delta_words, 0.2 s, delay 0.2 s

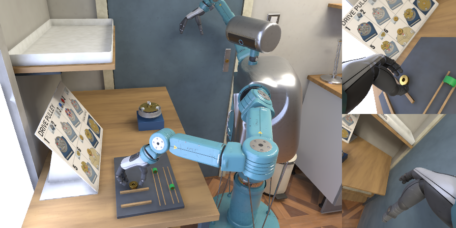R 124 311 1527, 0 100 0, -98 0 21, 96, tips 15 -12 123, 21 106 124, 4 106 125. L -117 654 690, -1 100 0, 100 1 -9, 39, tips 15 -20 124, 24 -74 125, 6 -74 125. Base. Camera 694, 1 48 88, 100 -2 0

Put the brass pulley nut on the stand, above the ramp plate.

R right 0 L right 1 down 11 away 2 tipaway 0 close 11t500494500i500506500m500506500
